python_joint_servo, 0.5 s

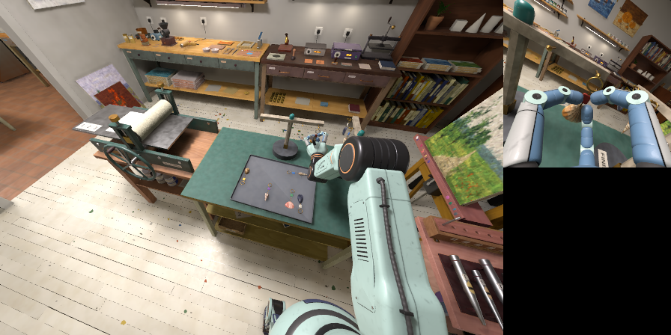R joints -6 61 88 5 -64 87, 785 68 203, 100 3 2, 3 -100 0, 13, tips 0 -15 133, 12 7 133, -13 7 133. Torso joints 320. Base. Camera 43 229 767, 62 16 -77, 24 -97 0
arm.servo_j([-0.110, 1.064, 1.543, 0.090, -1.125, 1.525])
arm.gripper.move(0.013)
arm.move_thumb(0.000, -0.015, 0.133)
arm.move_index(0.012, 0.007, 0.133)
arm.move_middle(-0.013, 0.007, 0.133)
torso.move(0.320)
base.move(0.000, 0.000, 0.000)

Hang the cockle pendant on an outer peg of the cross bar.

arm.servo_j([-0.095, 1.082, 1.466, 0.065, -1.072, 1.544])
arm.gripper.move(0.000)
arm.move_thumb(0.000, -0.008, 0.128)
arm.move_index(0.003, 0.002, 0.127)
arm.move_middle(-0.003, 0.001, 0.125)
